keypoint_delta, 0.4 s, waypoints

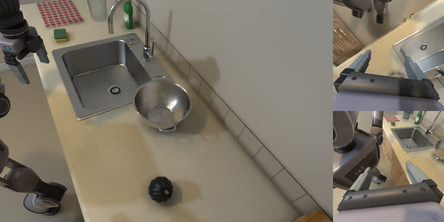R -399 513 161, -19 48 86, 93 -20 32, 94. L -371 482 530, 1 100 -2, 22 1 98, 94. Camera 1691, 7 77 63, 100 -9 0

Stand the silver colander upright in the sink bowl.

L540524509481511474576481475
